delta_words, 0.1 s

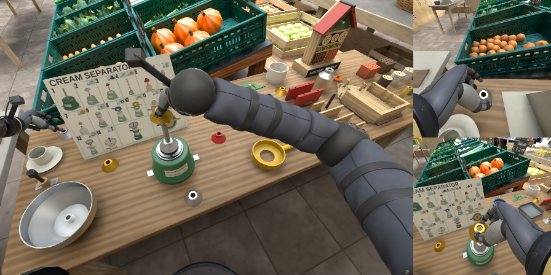R -118 341 380, -56 82 14, 24 0 97, 12, tips 17 27 124, 15 63 125, 7 45 62, -10 43 56, -22 42 51. L -593 556 527, 43 82 38, 66 -1 -75, 35, tips 15 -12 124, 15 -81 125, 6 -44 74, -10 -40 66, -22 -39 60. Base. Head 6 50. Camera 1405, 0 77 64, 100 0 0

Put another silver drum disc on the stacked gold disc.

R right 0 close 12t501511498i502490497m500500500r500500499l500500500 L right 0t500500500i500500500m500501500r500500500l500500500 B500500500 E500500
